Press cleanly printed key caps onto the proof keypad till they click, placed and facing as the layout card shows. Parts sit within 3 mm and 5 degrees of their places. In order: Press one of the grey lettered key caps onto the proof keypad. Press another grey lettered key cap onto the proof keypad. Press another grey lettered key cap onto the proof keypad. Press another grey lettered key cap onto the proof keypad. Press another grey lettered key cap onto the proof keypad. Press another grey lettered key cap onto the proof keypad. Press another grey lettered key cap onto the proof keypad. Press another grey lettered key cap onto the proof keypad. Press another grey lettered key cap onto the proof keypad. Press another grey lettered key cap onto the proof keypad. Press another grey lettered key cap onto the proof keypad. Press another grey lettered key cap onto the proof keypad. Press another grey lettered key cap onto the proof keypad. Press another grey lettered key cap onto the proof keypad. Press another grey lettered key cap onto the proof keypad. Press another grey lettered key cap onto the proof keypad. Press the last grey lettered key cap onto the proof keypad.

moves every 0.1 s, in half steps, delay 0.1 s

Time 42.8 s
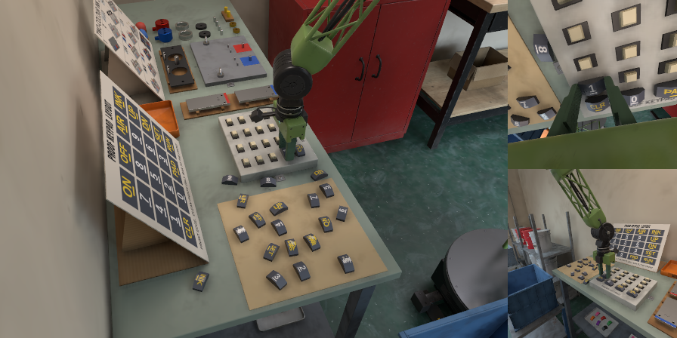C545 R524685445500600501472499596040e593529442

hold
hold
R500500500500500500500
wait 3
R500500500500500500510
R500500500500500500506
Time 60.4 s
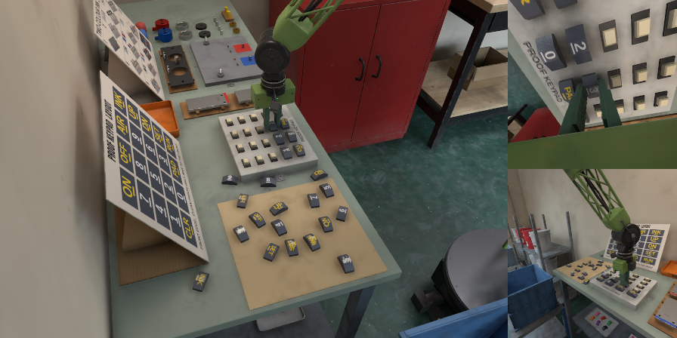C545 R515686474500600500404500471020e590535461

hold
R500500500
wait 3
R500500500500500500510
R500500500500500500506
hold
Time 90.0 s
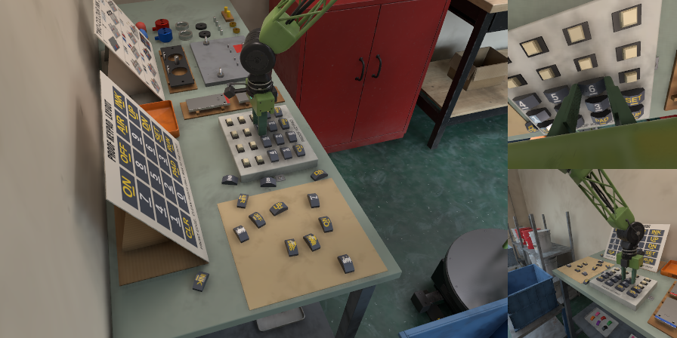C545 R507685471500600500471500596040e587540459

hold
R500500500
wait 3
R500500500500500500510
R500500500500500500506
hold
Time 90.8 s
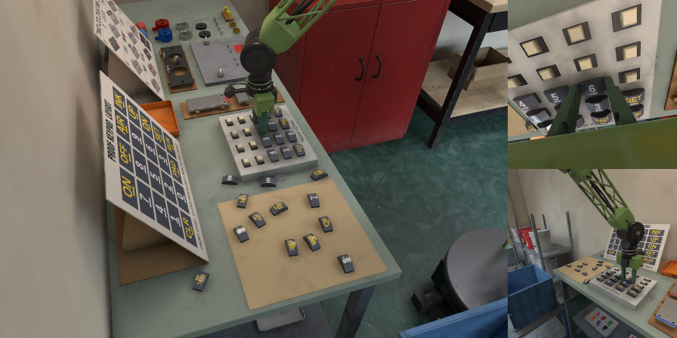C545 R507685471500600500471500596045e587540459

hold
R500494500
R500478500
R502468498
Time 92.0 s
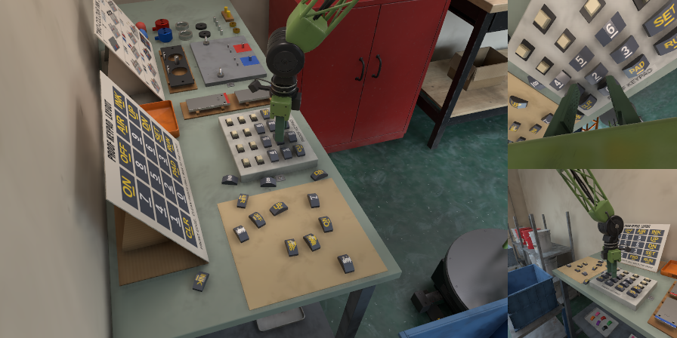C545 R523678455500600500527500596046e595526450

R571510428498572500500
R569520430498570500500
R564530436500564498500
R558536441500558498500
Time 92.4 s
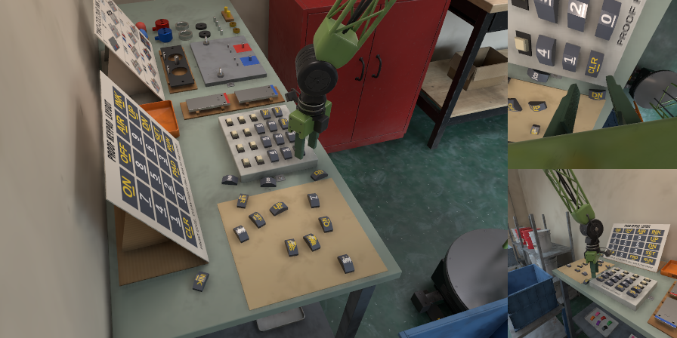C545 R538681439499600500572500569046e600520440

R542534458498542500500
R522524480498522500500
R507512493
R502504498500502498500
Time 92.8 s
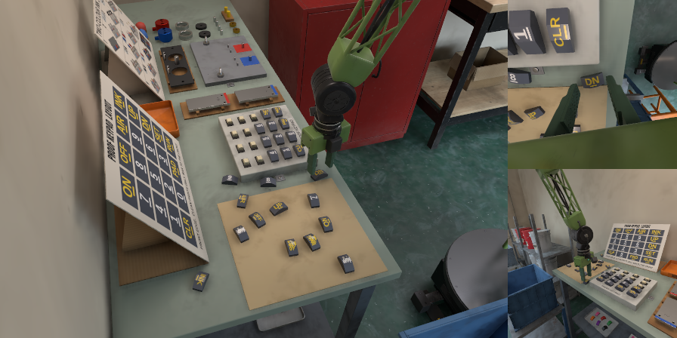C545 R546687432500600500588500548046e599521433

hold
R500500500
hold
R500502498492500497500
R500504498481500490500
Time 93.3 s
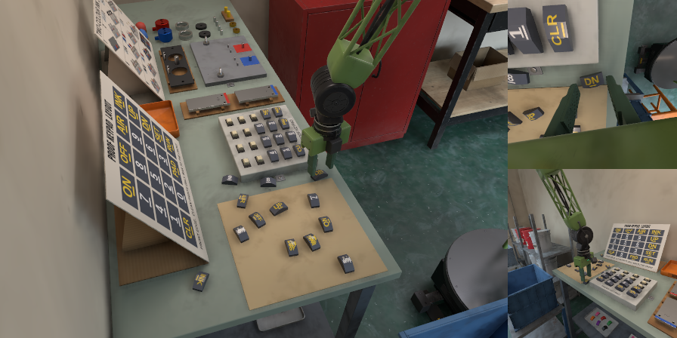C545 R546687432500600500588500547046e599522433

R500508498477498488500
R498512498485498493500
R500516498
R500520500
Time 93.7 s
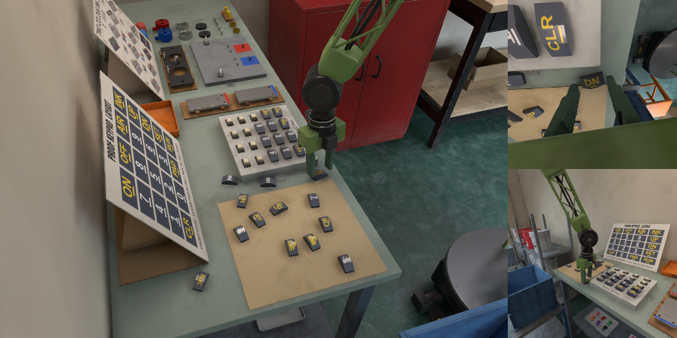C545 R546689431507599487588500548046e596525438

R500518500
R500510500
R500504500500500500484
R500502500
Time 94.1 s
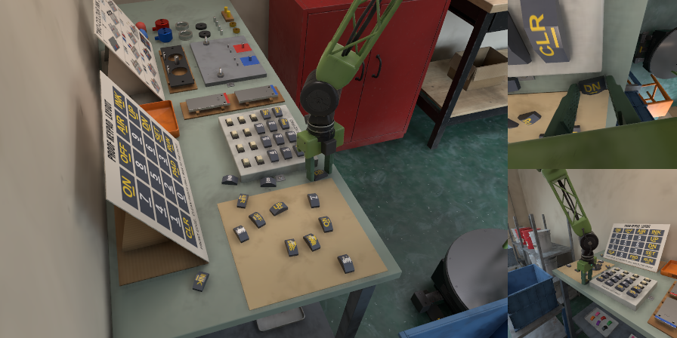C545 R546693431507599487588500548046e594527439

hold
hold
R500494500
R500474500
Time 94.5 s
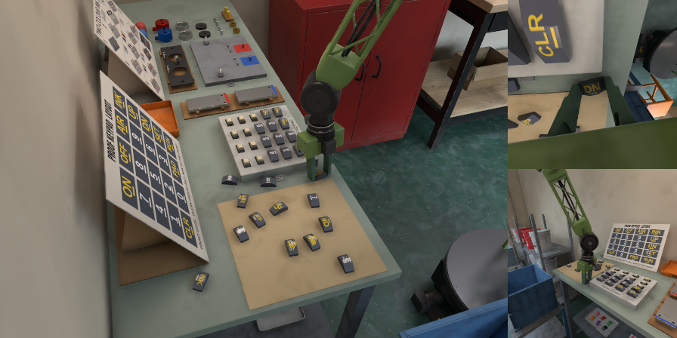C545 R546693431507599487588500548040e594527439

R498454504502498500500
R489440515506490505500
R473440534509478507500
R454452558509460509500
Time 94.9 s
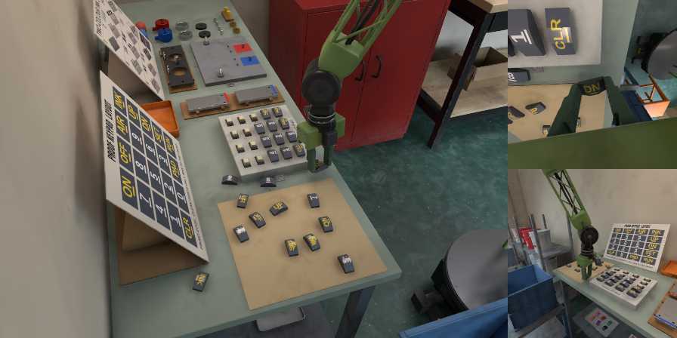C545 R545684432506599489586500551040e599521439

R438472577509446509500
R429488588509438509500
R427496590509436509500
R427502592505436507500
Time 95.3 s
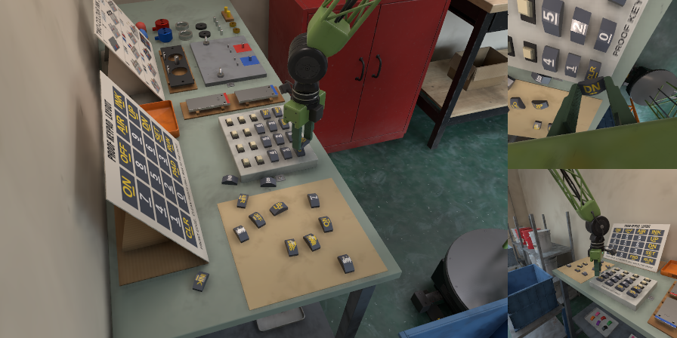C545 R533677448502600497561501579040e600520445

R427504590502434502500
R427504590502434500500
R427506588502436502500
R432510586500438502500
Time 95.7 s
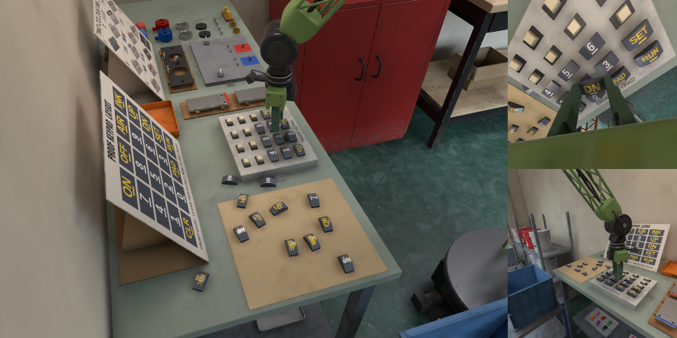C545 R517677468501600500516500599040e594529456

R438512577500446500500
R455512556500460500500
R473506532502476502500
R489502513502490502500
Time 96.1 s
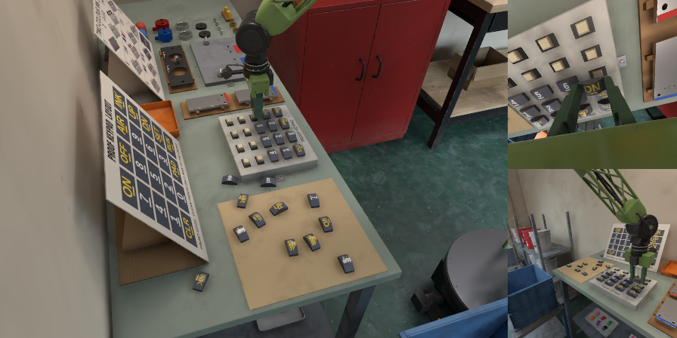C545 R504679484501600499476501597040e589540466

hold
hold
R500500500
R500504500
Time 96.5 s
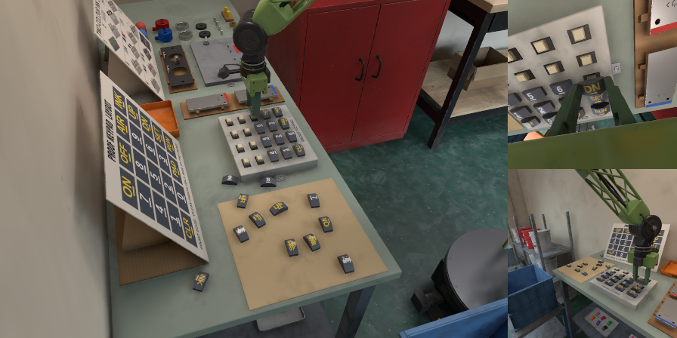C545 R502679485500600500471500596040e588541467

R500512500
R500520500
R500522500
R500520500
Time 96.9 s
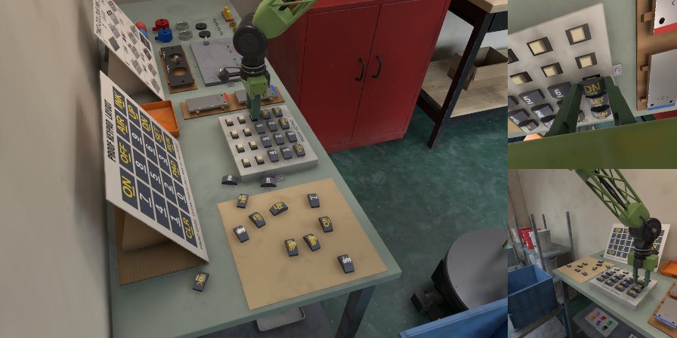C545 R502682485500600500472500596040e587542467

R500518500
R500518500
R500516500
hold
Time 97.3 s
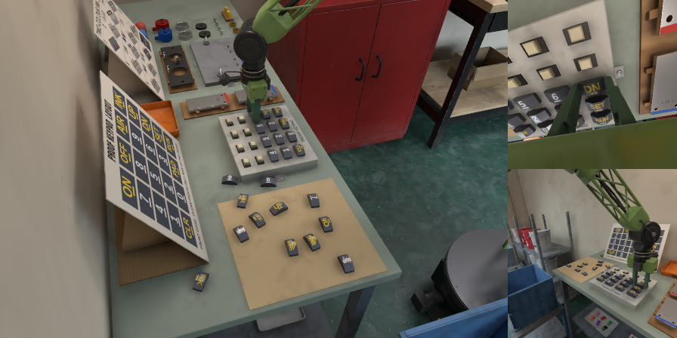C545 R502685485500600500472500596040e586544468

R500504500
R500496500
R500494500
hold
hold
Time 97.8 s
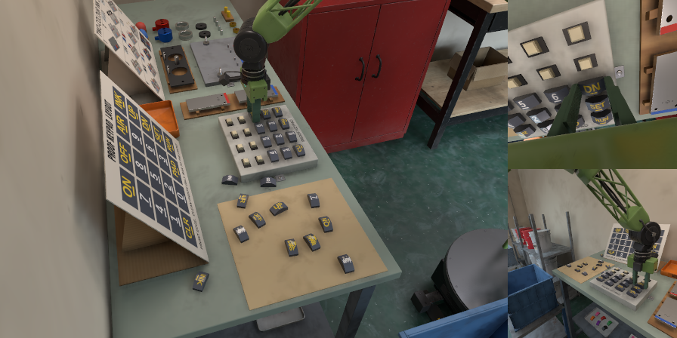C545 R502685485500600500472500596040e586544467

R500500500
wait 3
R500500500500500500510
R500500500500500500506
hold
hold
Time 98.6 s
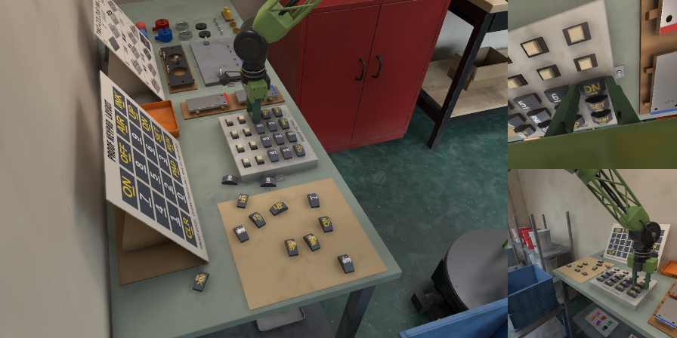C545 R502685485500600500472500596048e586544468

R500498500
R500484500
R500468500500498500500
R502464496500496500500
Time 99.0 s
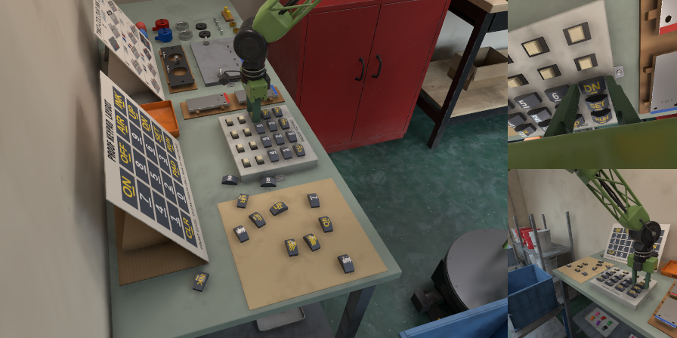C545 R502684485500600500472500596046e587543467

R505472486500494500488
R518484462500480500500
R533492433500464500482
R545498406500450498500
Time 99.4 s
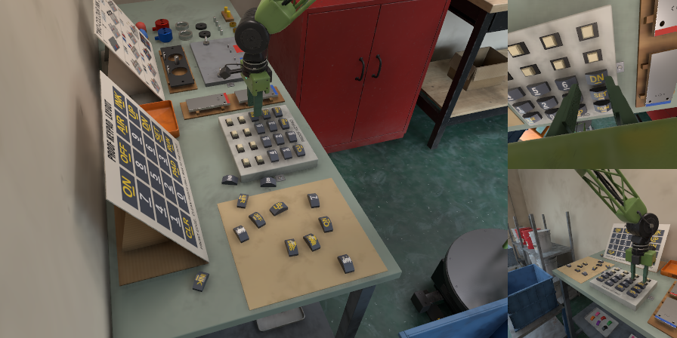C545 R504677482499600500464500593036e590538465

R554500393500442498500
R557498385500438500500
R557498385500436500500
R555502385498436500500
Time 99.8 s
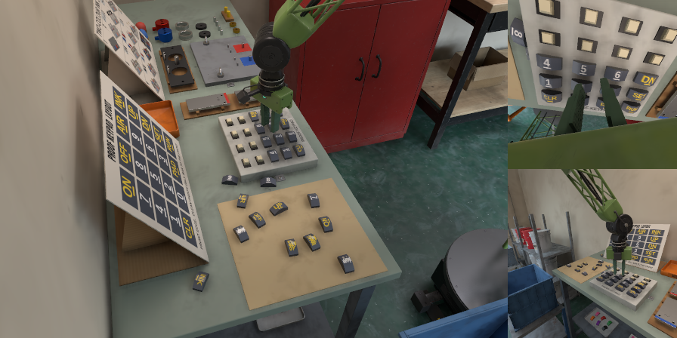C545 R515677459500600500429499570028e594529451

R557506385498438498500
R557516385500438498500
R555528385500438500500
R555538391500440500500
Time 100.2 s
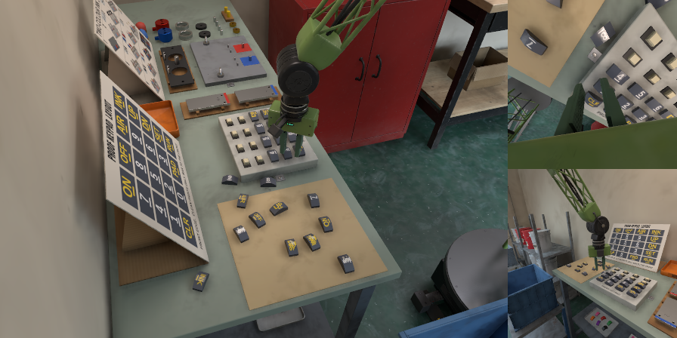C545 R528679434500600500404500529027e597523435

R552540398500446498500
R537532423498458498500
R523520452498474500500
R512508479500488500500
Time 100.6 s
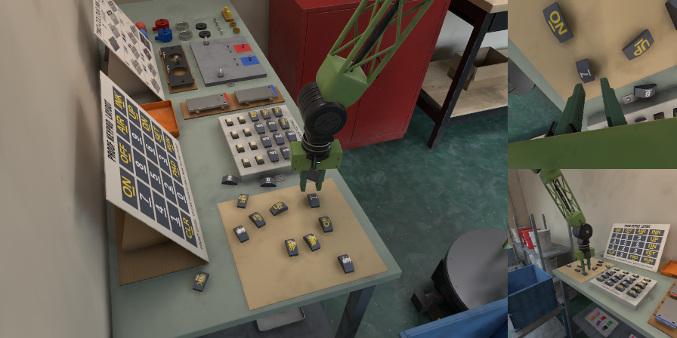C545 R538687412500600500401500489028e597525420

hold
hold
hold
R500510500
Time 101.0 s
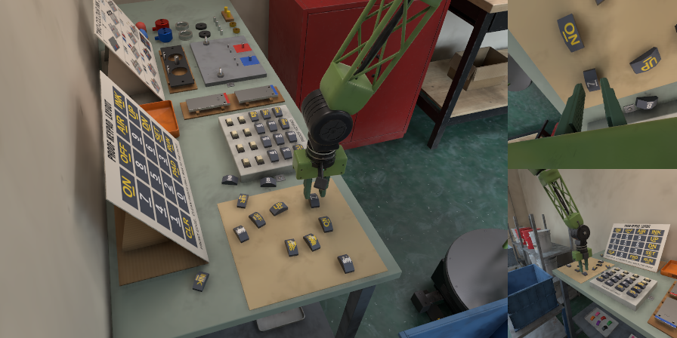C545 R539688409500600500401500484028e597525417

R500520502
R500524502
R500520500
R500514500
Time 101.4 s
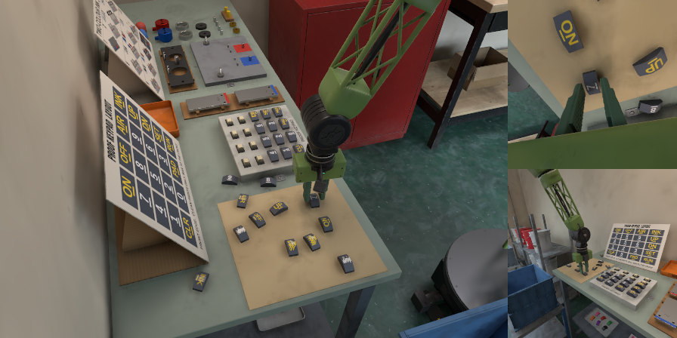C545 R539691410500600500401500484028e596527417

R500510500500500500483
hold
hold
hold
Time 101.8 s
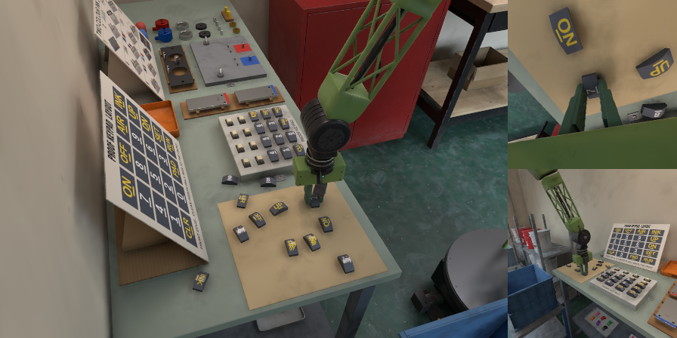C545 R539693410500600500401500484021e595529417

R498498502500502500500
R495480506500512500500
R489458511500528500500
R480442518500554500500
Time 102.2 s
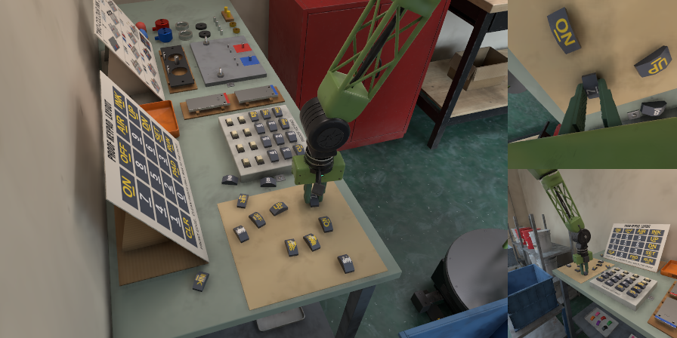C545 R539692410500600500401500488020e595528418

R471442525500574500500
R467456529500582500500
R465472529500584500500
R467488529500584500500
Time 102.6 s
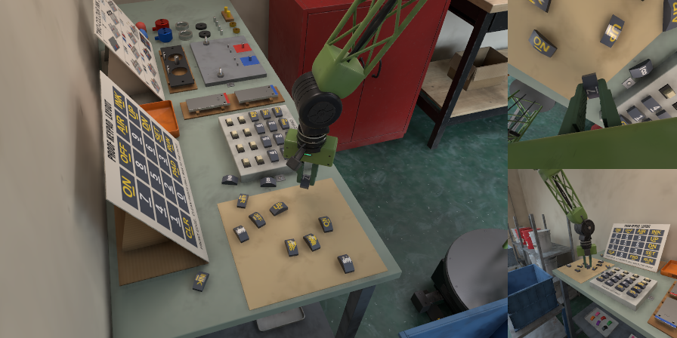C545 R533680415500600500407500537020e599522422

R469496529500584500500
R467500529500584502500
R467500529500584502500
R467500529500584500500
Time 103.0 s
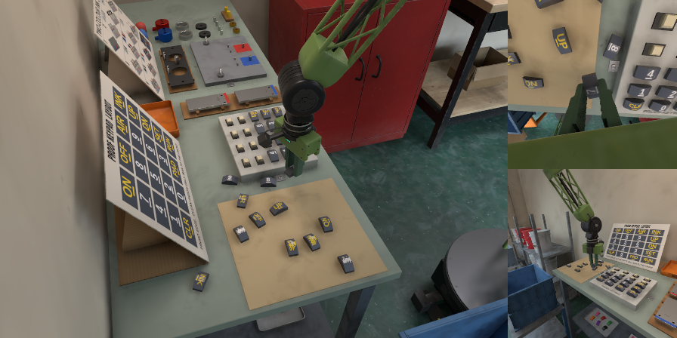C545 R526679422500600500448500586020e597524427

R467500529500584500500
R467500529500584500500
R469500529500584500500
R467502529500584502500
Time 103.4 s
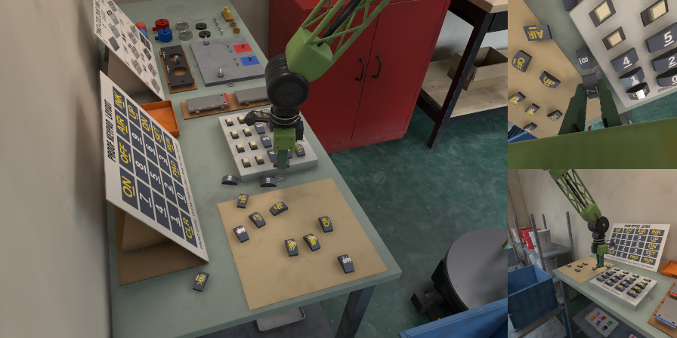C545 R519678428500600500510500600020e594528431

R469502529500584500500
R469502529500584500500
R467506529500586500500
R467508529500584500500
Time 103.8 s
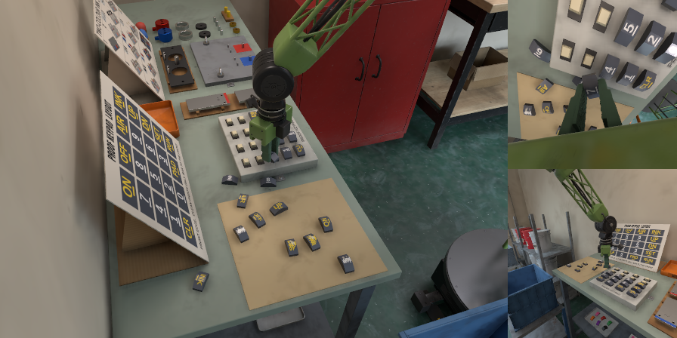C545 R512679434500600500567500574020e591531435

R474508524502566500500
R485506515502544500500
R491502505500522502500
hold
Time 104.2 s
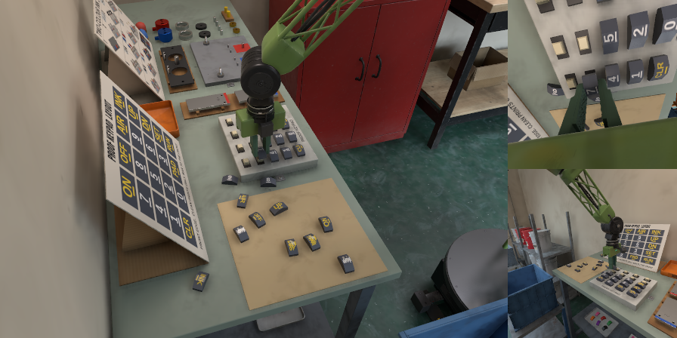C545 R507680439500600500595499532020e588536438

R500500500500502500500
hold
hold
R502510500
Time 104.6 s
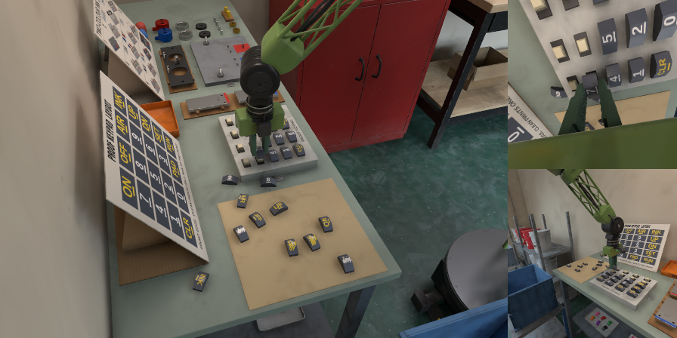C545 R506680440500600500596500529020e588536439

R502520500
R500522500
R500520498
R500520498
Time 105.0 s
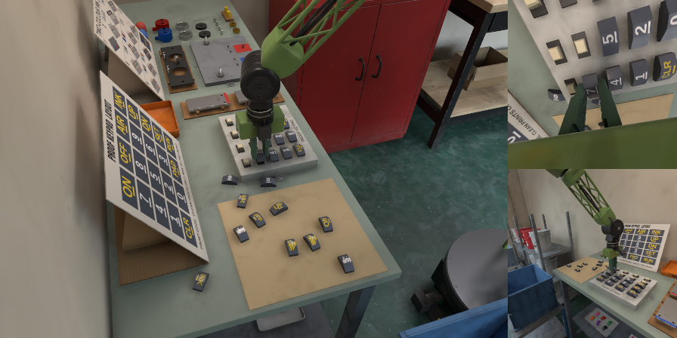C545 R506684440500600500596500529020e587537439

R500520500
R500516502
hold
R500506500
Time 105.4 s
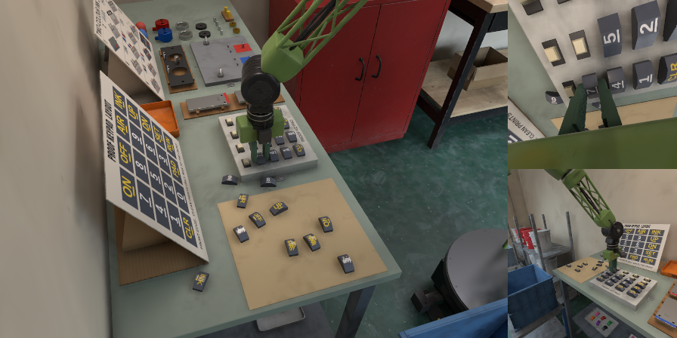C545 R506686439500600500596500529020e586539439

R500498500
R500494500
hold
hold
R500500500
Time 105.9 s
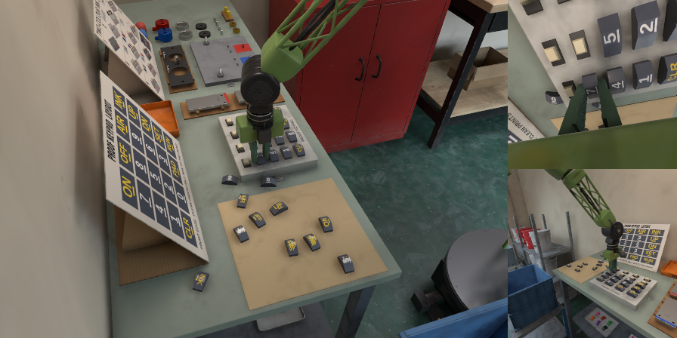C545 R506686439500600500596500529020e586539439

hold
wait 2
R500500500500500500510
R500500500500500500506
hold
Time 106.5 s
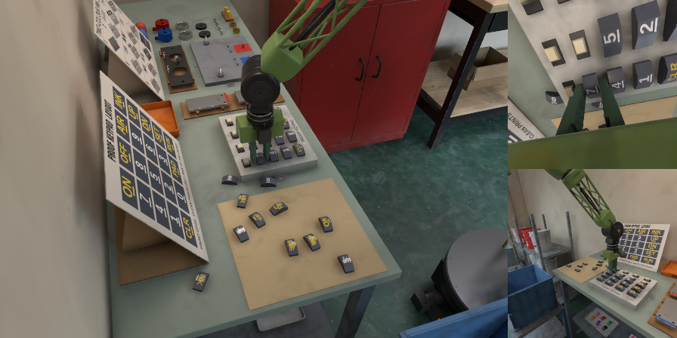C545 R506686439500600500596500529030e586539439

hold
R500494500
R502482498500502500500
R505474488500506500500
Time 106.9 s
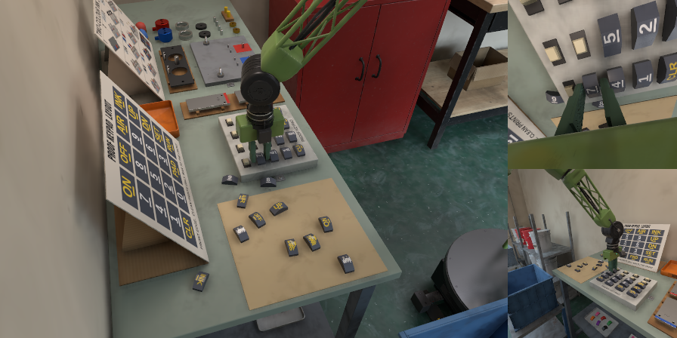C545 R506685439500600500596500529027e586539439

R509476471500514500500
R514486453500524500521
R520502442500530500500
R519518444500530500500
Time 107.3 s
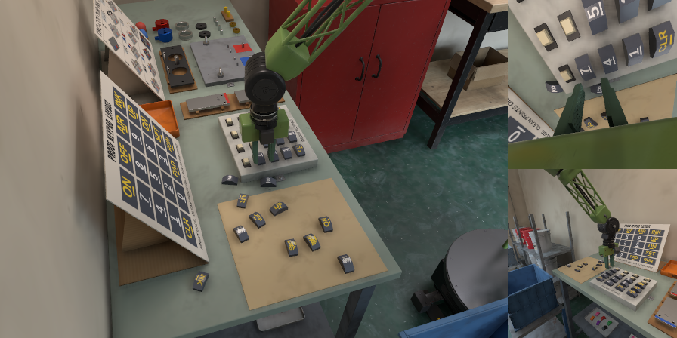C545 R509681432500600500599500515034e589535435

R514530457500522500500
R508530475500514500500
R503524490
R500514496
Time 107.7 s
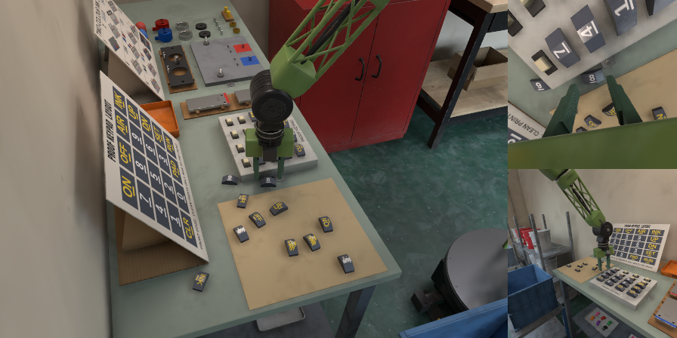C545 R512687424500600500600500501048e588536428

R500506500
hold
hold
R500510500
R500518500
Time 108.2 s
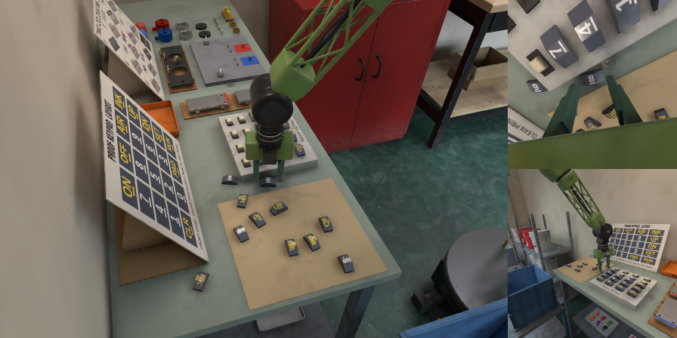C545 R512688424500600500600500501048e587537428

R500524500
R500522500
R500516500
R500508500500500500483
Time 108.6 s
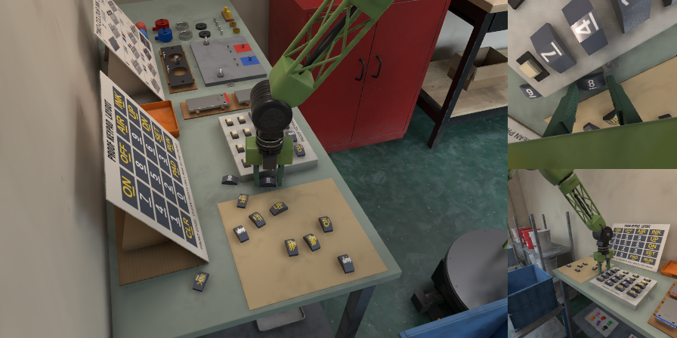C545 R512693424500600500600500501048e586540428

hold
hold
hold
hold
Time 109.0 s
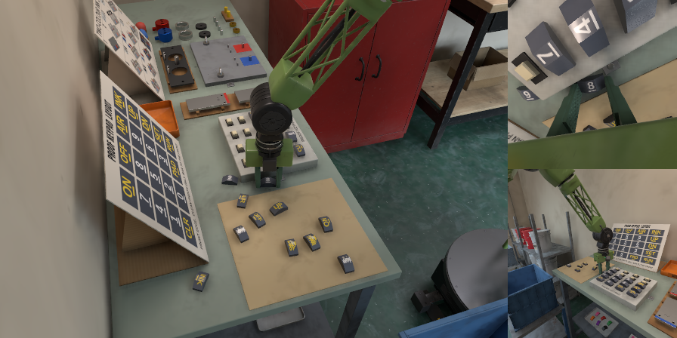C545 R512694424500600500600500501040e585541428

hold
R500496500
R500480500
R500458502500498500500
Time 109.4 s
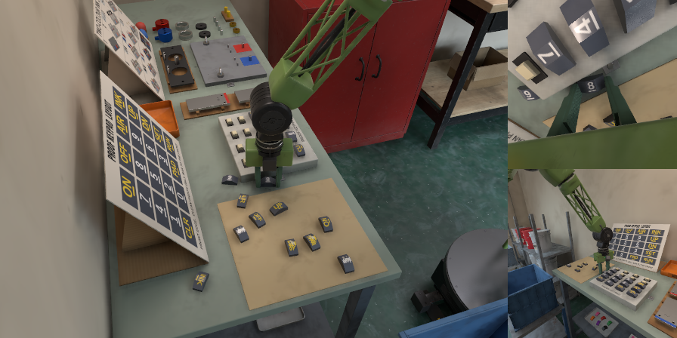C545 R512693424500600500600500501040e585541428

R499442508500488500500
R496442516500474500500
R491456527500452498500
R488470537500434498500
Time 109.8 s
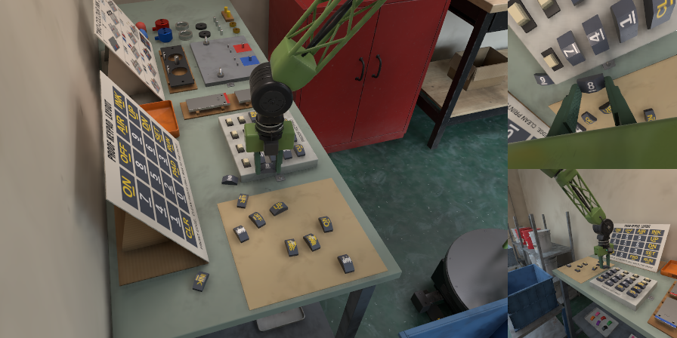C545 R511681426500600500599500515040e590534429

R488486541500428500500
R488496543500428500500
R488500543500428500500
R488502543500426500500
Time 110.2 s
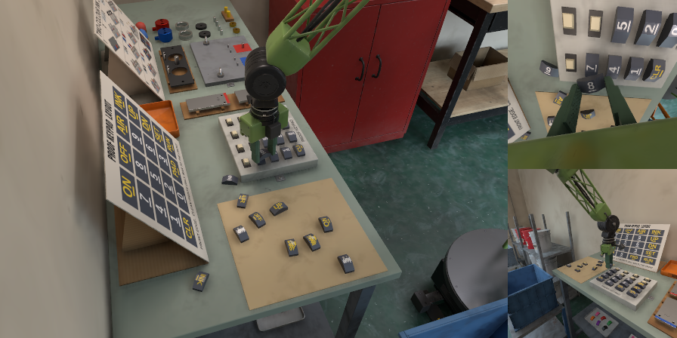C545 R509678435500600500576500564040e590533435

R490500543500426500500
R488500541500426500500
R488502541500426500500
R488504543500426502500
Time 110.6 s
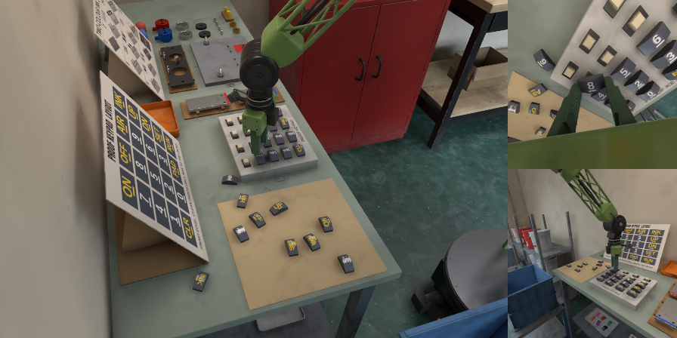C545 R506678444500600500530500595040e589535441

R488506543500426502500
R490504537502436500500
R493504527502454500500
R496504516500472500500
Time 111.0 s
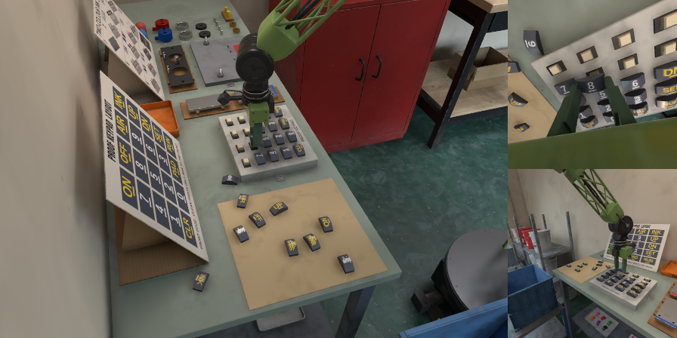C545 R504679453500600500480500598040e588537447

R497502508500488500500
R500500502500496500500
R500500498
hold
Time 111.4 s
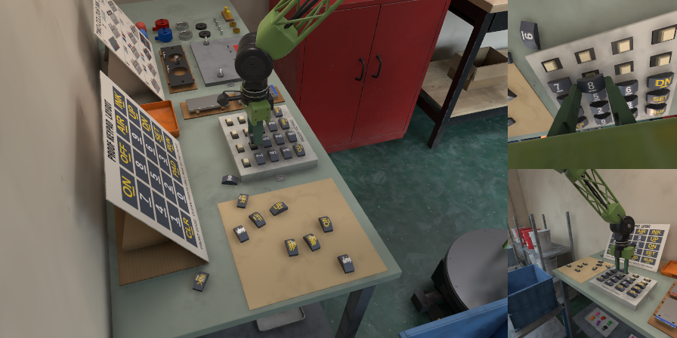C545 R503680454500600500471500596040e588537448

R500504500
R500514500
R500520500
R500522498
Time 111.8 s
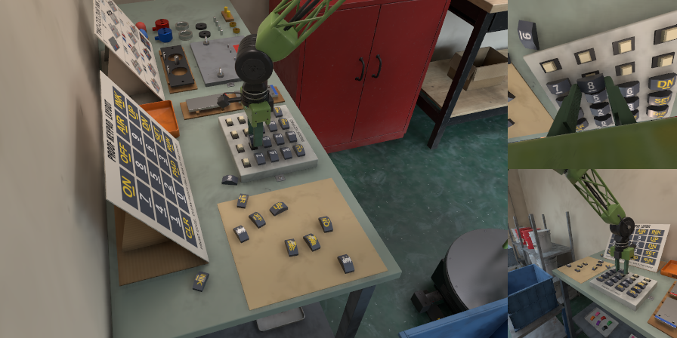C545 R503682454500600500471500596040e587538448

R500518500
R500518500
R500518500
R500516500
